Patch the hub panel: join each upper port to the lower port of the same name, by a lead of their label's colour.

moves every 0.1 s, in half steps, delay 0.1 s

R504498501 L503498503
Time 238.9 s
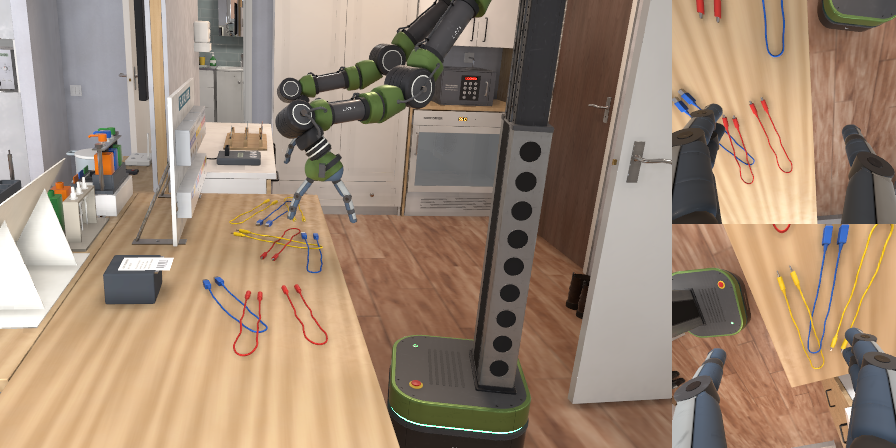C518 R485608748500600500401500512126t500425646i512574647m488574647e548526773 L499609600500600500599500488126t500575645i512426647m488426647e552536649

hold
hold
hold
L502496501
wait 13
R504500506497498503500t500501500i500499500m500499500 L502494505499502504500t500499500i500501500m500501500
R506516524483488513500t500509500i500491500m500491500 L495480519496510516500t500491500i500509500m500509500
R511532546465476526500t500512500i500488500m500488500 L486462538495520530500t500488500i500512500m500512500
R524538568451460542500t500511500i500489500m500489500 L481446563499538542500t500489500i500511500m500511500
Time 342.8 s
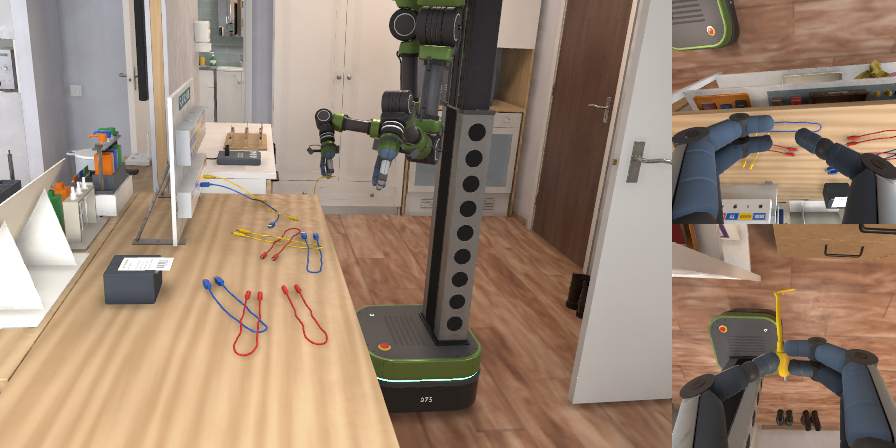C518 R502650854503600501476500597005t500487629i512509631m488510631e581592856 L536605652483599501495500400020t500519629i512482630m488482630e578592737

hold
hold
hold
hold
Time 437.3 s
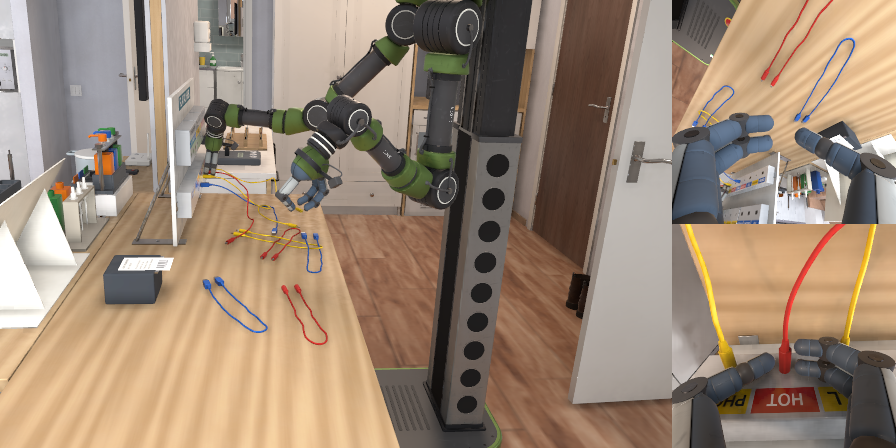C518 R398629770485599498517500401020t500481628i512519631m488518630e495569738 L485597572476594524430500428020t500519630i512482631m488482630e567592617

R504496500
R521480501t500500501
R540462500m500500501
R568448494m500498500
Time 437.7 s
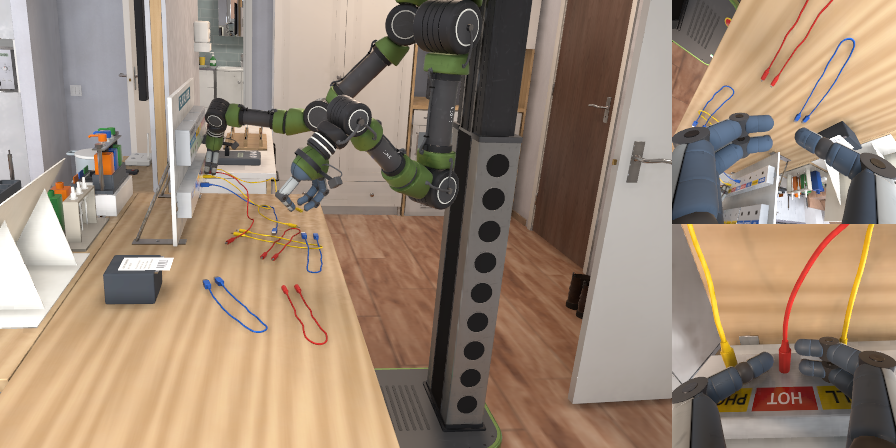C518 R400628770486599498517500401022t500481629i512519631m488522630e495569738 L485597572476594524430500428020t500519630i512482631m488482630e567592617

R593444481500498500500m500497500
R609452456501492498500
R613464430499484497500
R598482399499474497500
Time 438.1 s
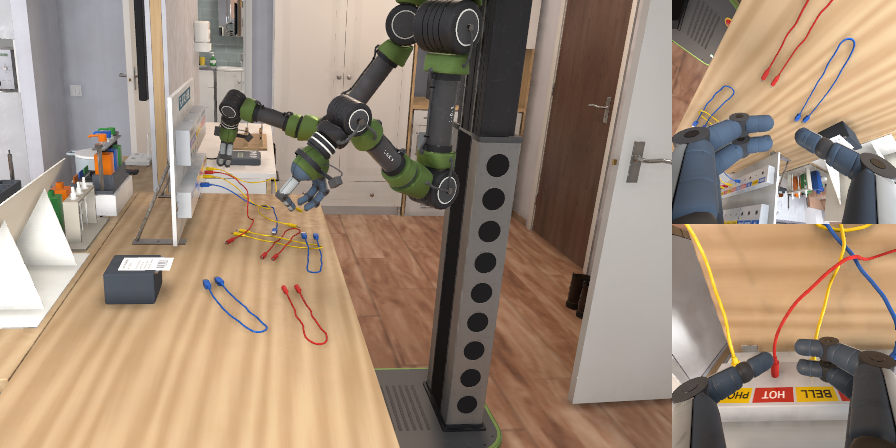C518 R413620766485599498519501402021t500481630i512519631m488519630e507578736 L485597572476594524430500428020t500519630i512482631m488482630e567592617

R577498376499468497500
R555512357499462497500
R539520349498458496500
R529524347498454496500
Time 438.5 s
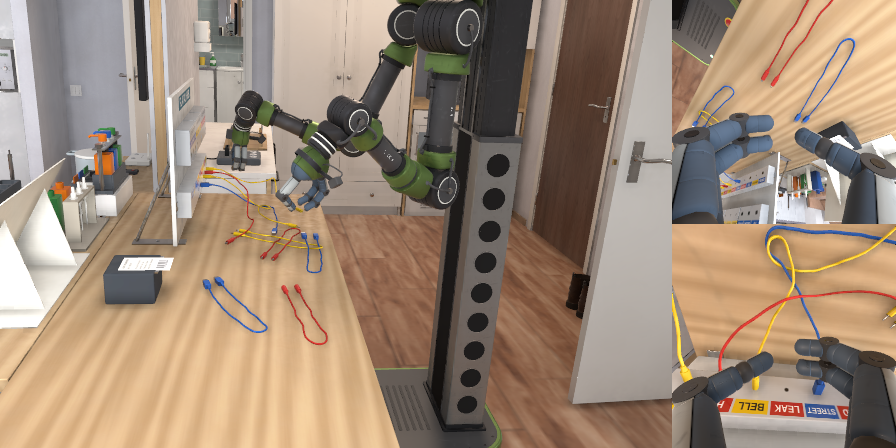C518 R425620747487599496536501407021t500481630i512519631m488519630e521586729 L485597572476594524430500428020t500519630i512482631m488482630e567592617

R521526348499452494500
R520528346500450496500
R515528346499450497500
R515530346499450497500
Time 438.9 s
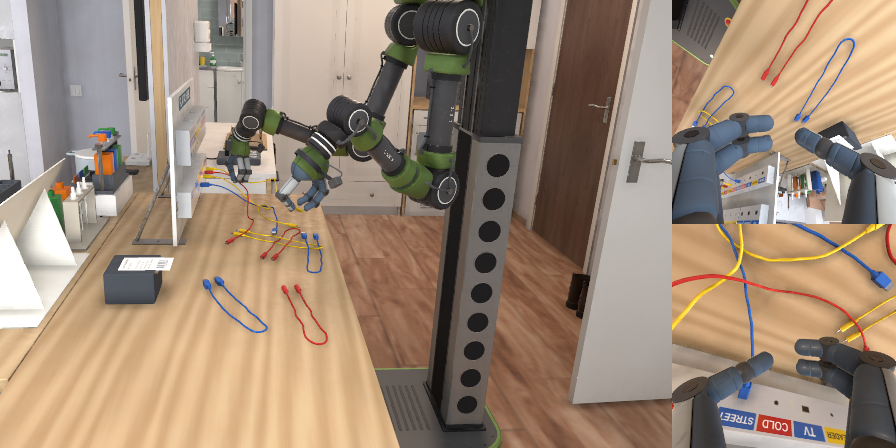C518 R428624722491599493559500419021t500481630i512519631m488519630e527588724 L485597572476594524430500428020t500519630i512482631m488482630e567592617

R515530346499452497500
R515532346499454497500
R514532348499456497500
R515536350499460497500
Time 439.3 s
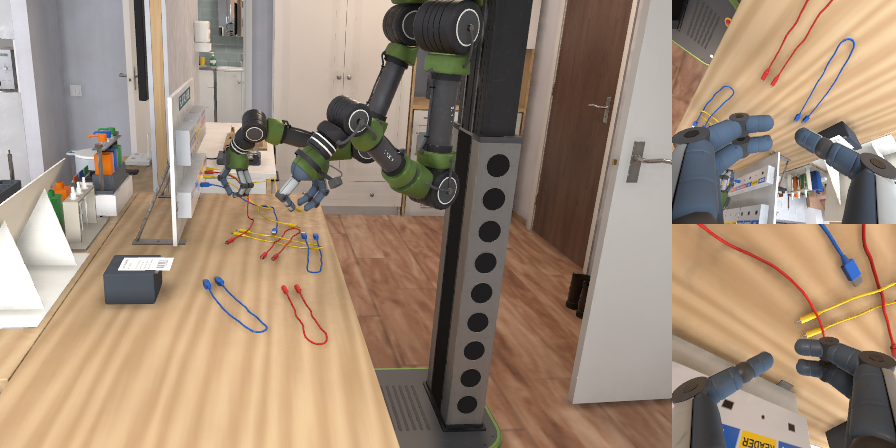C518 R431630694495600492580499440021t500481630i512519631m488519630e528588717 L485597572476594524430500428020t500519630i512482631m488482630e567592617

R514542359499466497500
R513552380498474499500
R511560408498480499500
R508558443
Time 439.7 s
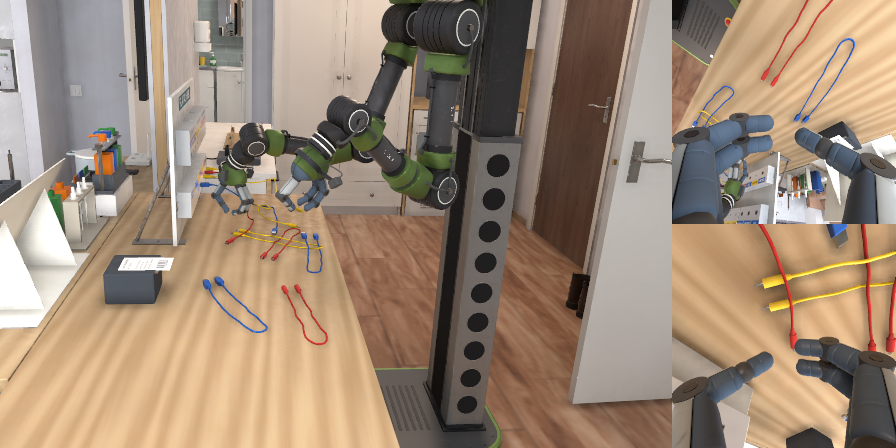C518 R432637676498600491588498453021t500481630i512519631m488519630e526586712 L485597572476594524430500428020t500519630i512482631m488482630e567592617

R504550472
R502538489
R502524497
R503512499
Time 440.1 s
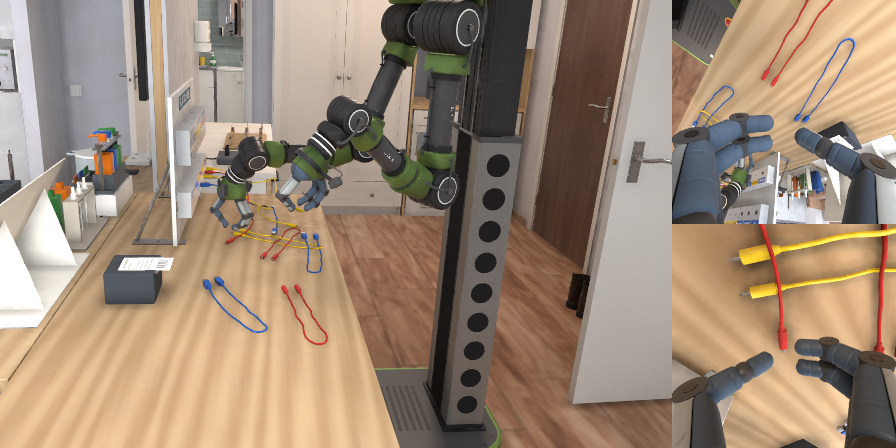C518 R433645670499600491590497456021t500481630i512519631m488519630e525585709 L485597572476594524430500428020t500519630i512482631m488482630e567592617

hold
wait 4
R501498503
R500498504
hold
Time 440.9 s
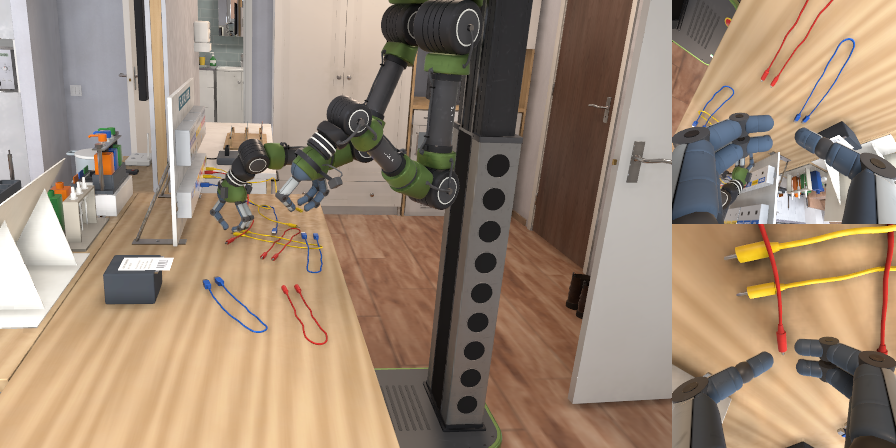C518 R433646670499600491590497456021t500481630i512519631m488519630e525585709 L485597572476594524430500428020t500519630i512482631m488482630e567592617

hold
hold
R503520502
R503540502499502502500
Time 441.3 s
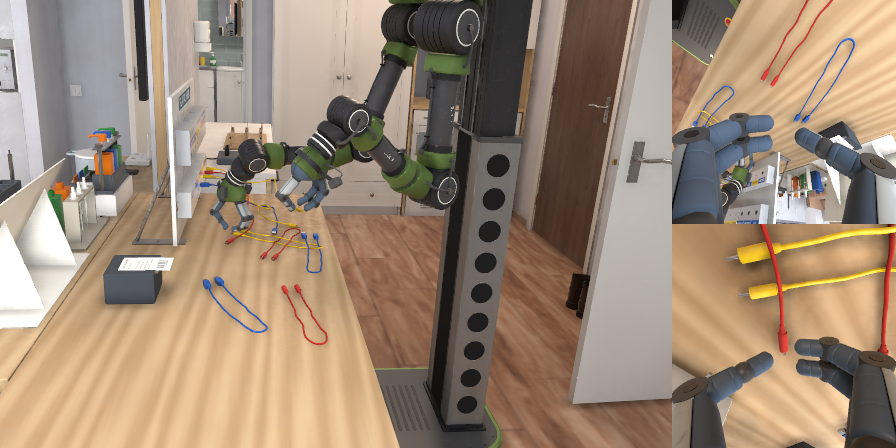C518 R433646670499600491590497456021t500481630i512519631m488519630e525585710 L485597572476594524430500428020t500519630i512482631m488482630e567592617

R503550502
R503546502
R503534502
R502526501
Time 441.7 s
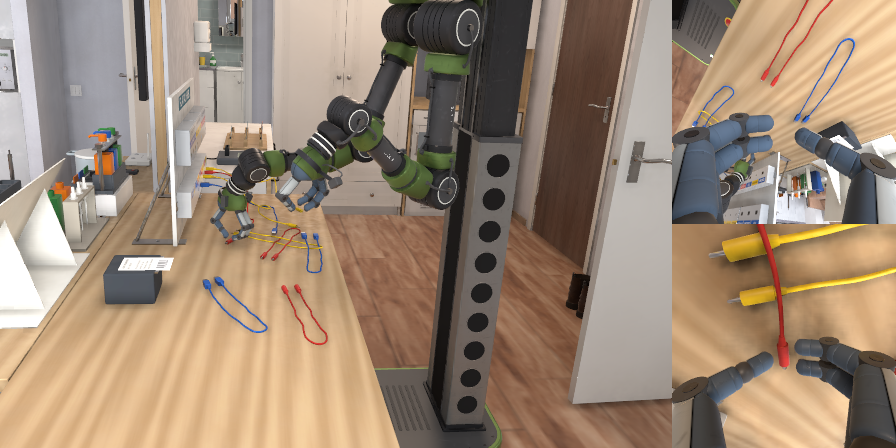C518 R433653670498600490589497455021t500481630i512519631m488519630e525585709 L485597572476594524430500428020t500519630i512482631m488482630e567592617

R502516501
R502512501
Rt500499500
Rt500498501
